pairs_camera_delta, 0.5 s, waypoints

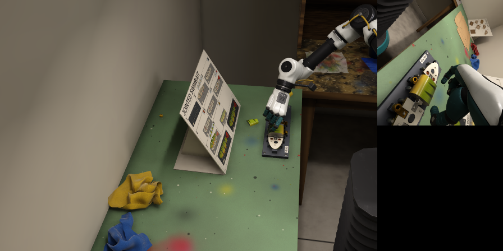R 317 -3 1835, -30 70 65, -18 62 -76, 36, tips 15 12 115, 15 82 116, 6 44 67, -10 41 60, -22 40 54. Base. Camera 1226, -5 -78 -63

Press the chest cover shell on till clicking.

position x=+4 y=+3 z=+0 rotation rx=-0.9 ry=+3.2 rz=-3.7 grip=-15 thumb thumb_x=+1 thumb_y=+10 thumb_z=-9 index index_x=+1 index_y=-11 index_z=-8 middle middle_x=+0 middle_y=-1 middle_z=+7 ring ring_x=+0 ring_y=-1 ring_z=+7 little little_x=+1 little_y=-2 little_z=+6 | base forward=+0 left=+0 turn_left=+0.0
